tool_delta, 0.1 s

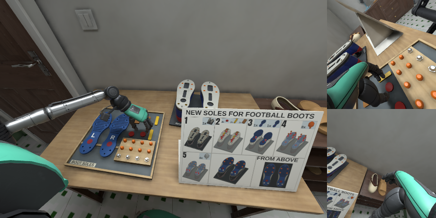R 463 5 208, 0 100 0, 34 0 94, 96, tips 15 -12 123, 21 106 124, 4 106 125, -13 107 122, -28 104 102. L -126 499 369, -2 100 0, -99 -2 16, 37, tips 15 -21 125, 24 -73 126, 6 -72 125, -10 -40 66, -21 -39 59. Base. Head 20 39. Camera 556, -3 70 71, 100 4 0

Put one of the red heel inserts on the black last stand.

R500500500 L500501507500500500499t500500500i500501500m500500500r501500501l500500499
